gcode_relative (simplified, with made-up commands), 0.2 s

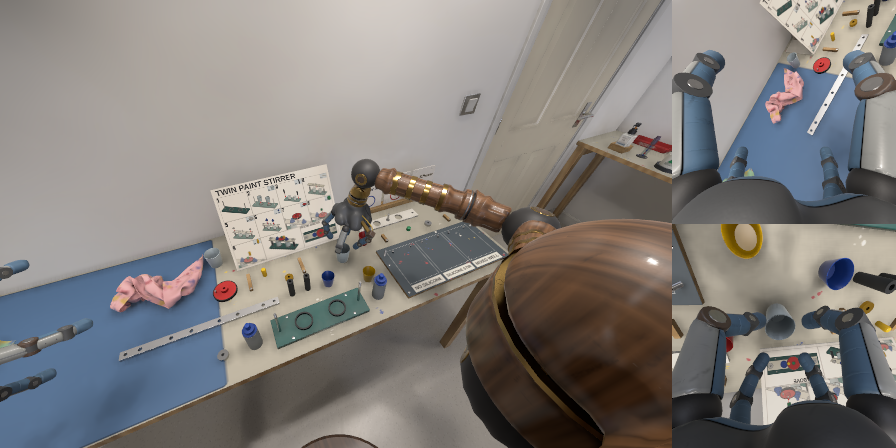R 652 -369 103, 11 17 -98, 73 66 20, 75, tips 0 -47 179, 47 0 179, 0 47 179, -47 0 179. L 576 348 309, 66 -53 -54, -56 -82 12, 195, tips 0 110 179, 110 0 179, 0 -110 179, -110 0 179. Base. Camera 108 -40 774, 64 -35 -68, -48 -88 0

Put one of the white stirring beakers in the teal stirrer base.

T1 G91 G1 X0.0 Y0.0 Z0.0 A0.0 B0.0 C0.3 S75.2
